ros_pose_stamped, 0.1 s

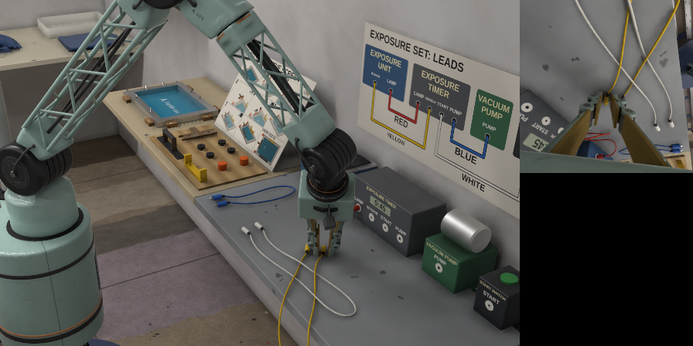R 594 -484 28, 24 32 -92, -80 59 0, 22. Base. Camera -151 -1519 886, 43 78 -46, 88 -48 0
pose: {position: {x: 0.5944, y: -0.4841, z: 0.0280}, orientation: {x: -0.441, y: 0.874, z: 0.092, w: 0.182}}
gripper: {position: 0.0217}
base: {forward: 0.0000, left: 0.0000, turn_left: 0.000}

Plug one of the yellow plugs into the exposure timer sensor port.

pose: {position: {x: 0.5943, y: -0.4840, z: 0.0271}, orientation: {x: -0.441, y: 0.874, z: 0.092, w: 0.181}}
gripper: {position: 0.0117}
